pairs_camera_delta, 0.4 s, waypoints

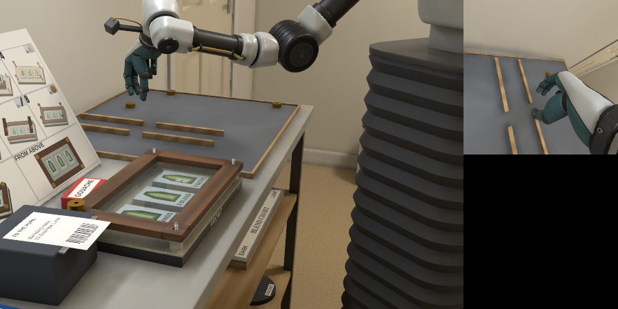R -219 -147 1323, -3 93 36, -50 -32 81, 38, tips 15 20 124, 24 73 125, 7 74 125, -10 40 66, -21 39 60. Base. Camera 434, 3 -94 -35

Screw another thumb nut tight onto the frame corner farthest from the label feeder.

position x=-20 y=-28 z=+73 rotation rx=+0.6 ry=-25.1 rz=-9.5 grip=+1 thumb thumb_x=+0 thumb_y=+0 thumb_z=+0 ring ring_x=+0 ring_y=+0 ring_z=+0 little little_x=+0 little_y=+0 little_z=+0 | base forward=+0 left=+0 turn_left=+0.0
